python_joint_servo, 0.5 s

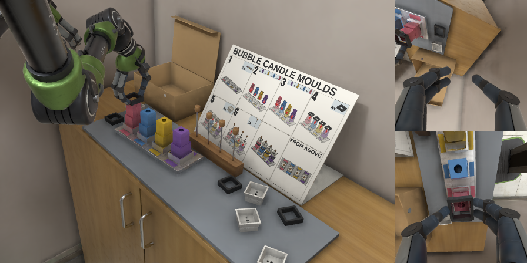R joints -39 18 82 -28 -72 -135, 537 90 137, 0 0 -100, -100 7 1, 41, tips 0 -29 145, 12 29 146, -12 29 146. L joints 2 -9 132 -39 -95 -86, 479 303 261, 53 1 -85, -12 99 -6, 39, tips 0 29 146, 12 -27 146, -12 -27 147. Torso joints 837. Base. Camera -136 -716 678, 65 54 -54, 65 -76 3
right.servo_j([-0.685, 0.320, 1.437, -0.482, -1.250, -2.348])
right.gripper.move(0.041)
right.move_thumb(0.000, -0.029, 0.145)
right.move_index(0.012, 0.029, 0.146)
right.move_middle(-0.012, 0.029, 0.146)
left.servo_j([0.031, -0.155, 2.298, -0.689, -1.652, -1.501])
left.gripper.move(0.039)
left.move_thumb(0.000, 0.029, 0.146)
left.move_index(0.012, -0.027, 0.146)
left.move_middle(-0.012, -0.027, 0.147)
torso.move(0.837)
base.move(0.000, 0.000, 0.000)

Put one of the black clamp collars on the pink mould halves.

right.servo_j([-0.683, 0.315, 1.344, -0.497, -1.162, -2.303])
right.gripper.move(0.026)
right.move_thumb(0.000, -0.020, 0.143)
right.move_index(0.012, 0.021, 0.144)
right.move_middle(-0.012, 0.022, 0.144)
left.move_middle(-0.012, -0.027, 0.146)
